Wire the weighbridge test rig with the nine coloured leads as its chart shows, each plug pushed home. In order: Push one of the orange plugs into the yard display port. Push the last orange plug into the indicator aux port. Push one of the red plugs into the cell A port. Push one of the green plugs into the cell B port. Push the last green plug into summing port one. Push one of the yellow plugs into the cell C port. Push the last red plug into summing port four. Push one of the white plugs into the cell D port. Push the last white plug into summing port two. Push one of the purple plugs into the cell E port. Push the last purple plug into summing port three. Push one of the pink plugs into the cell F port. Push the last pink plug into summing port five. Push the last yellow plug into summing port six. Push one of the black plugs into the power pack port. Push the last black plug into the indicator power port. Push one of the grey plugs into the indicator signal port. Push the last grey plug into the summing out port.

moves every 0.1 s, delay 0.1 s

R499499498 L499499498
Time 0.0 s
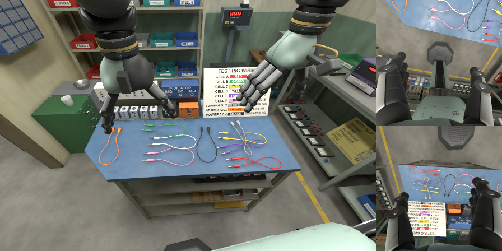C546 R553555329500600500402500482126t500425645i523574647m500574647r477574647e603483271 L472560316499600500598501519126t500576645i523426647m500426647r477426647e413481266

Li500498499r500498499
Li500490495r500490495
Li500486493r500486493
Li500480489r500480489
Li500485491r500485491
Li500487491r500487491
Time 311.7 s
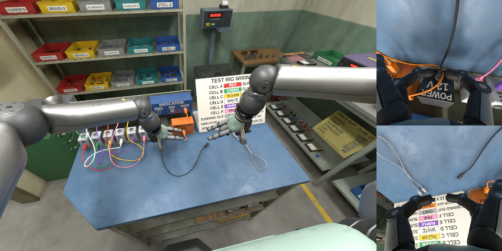C546 R547628359500597525400499505024t500478629i523602629m500520631r477601631e610538312 L465652371504593536402511482020t500520629i523397629m500482631r477397629e408554304

R452527512508535505500e435503534 L488457473499501501500
R458528511508531505500e442514526 L477464471498502501500
R469531509506522505500 L465474470497503501500
R482532507504514503500 L455481469497503502500
R494530505502507502500 L449486468497504503500
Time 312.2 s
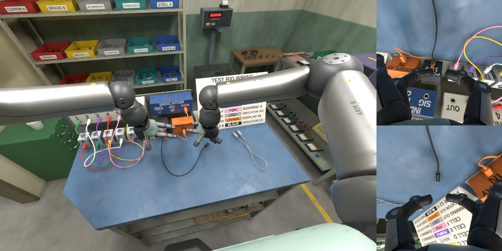C546 R524644367510593534420487559024t500478629i523602629m500520631r477601631e580543329 L457632357504594534402509484021t500520629i523397629m500482631r477397629e395541296

R500527502 L447488468496504503500e459492463
R501516500501500500500 L445489467496504502500e463492460
R501504499501500500500 L446489468496504502500
L445490468496504502500
L446490468497503503500
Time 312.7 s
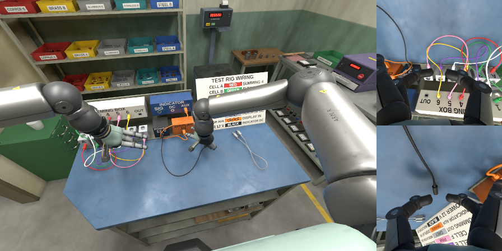C546 R522655368511593536424485564024t500478629i523602629m500520631r477601631e576551330 L428626340502596528401505491021t500520629i523397629m500482631r477397629e372537273

R500499500 L449490470497503503500
L451490471497504502500e482502458
L457491475497503502500
L466492480497502502500
L482496488498501501500
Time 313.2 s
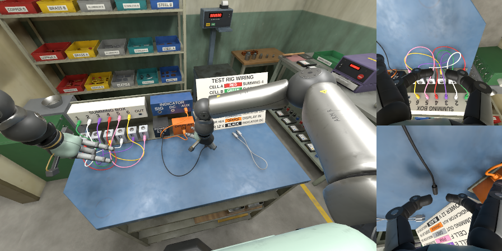C546 R523655369511593536424485564024t500478629i523602629m500520631r477601631e576551331 L400621324500597523400501498021t500520629i523397629m500482631r477397629e359539248

L495498496
hold
hold
hold
hold
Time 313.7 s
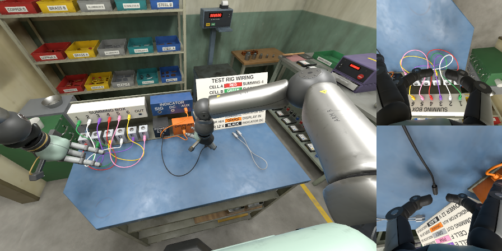C546 R523655369511593536424485564024t500478629i523602629m500520631r477601631e576551330 L395620321500598521400500499021t500520629i523397629m500482631r477397629e358540244

R502499499
L502499500
hold
hold
R501499499
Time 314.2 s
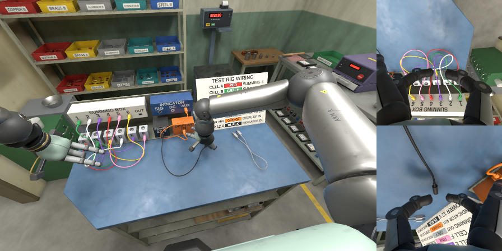C546 R523655369511593536424485564024t500478629i523602629m500520631r477601631e577551330 L396620322500598521400500499021t500520629i523397629m500482631r477397629e358540245

hold
R503505501499500500500
R507515504498501498500
R509522505498501497500
R508522504498501498500
R505518502499501499500
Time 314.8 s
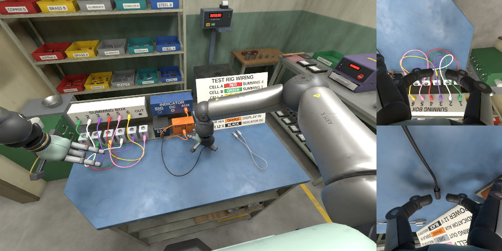C546 R526662370514593533425489565024t500478629i523602629m500520631r477601631e575554331 L396620322500598521400500499021t500520629i523397629m500482631r477397629e358540245

R502514500e493507501
R501509499
L501499499
Rt500498504
hold
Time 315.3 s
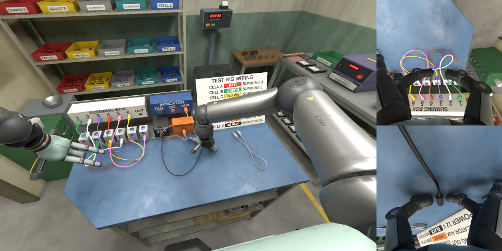C546 R527666372516593532425490566023t500480626i523602629m500520631r477601631e573557332 L396620322500598521400500499021t500520629i523397629m500482631r477397629e358540246

Rt500497505
R500504499t500497506
R499501499
R499500498t500496506
R499503498
R500504497
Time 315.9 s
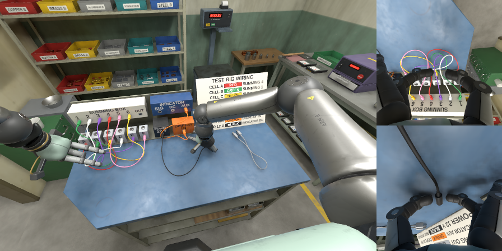C546 R526665371516593532425490566024t500479629i523602629m500520631r477601631e573556332 L396620322500598521400500499021t500520629i523397629m500482631r477397629e358540245

hold
hold
Rt500500502m500498500r500502498
Rt500504500m500495500
Rt500504500m500495500
Rt500504500m500495500r500502498
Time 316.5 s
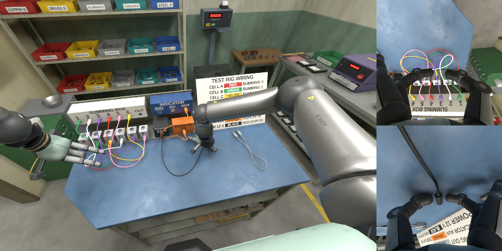C546 R526665371516593532425490565021t500480629i523602629m500518631r477601631e573556332 L396620322500598521400500499021t500520629i523397629m500482631r477397629e358540245

Rm500495500
R500503499t500502501m500495500
Rt500502501m500494500
Rt500498501m500499499
Rt500503498i500499501m500490493r500501499
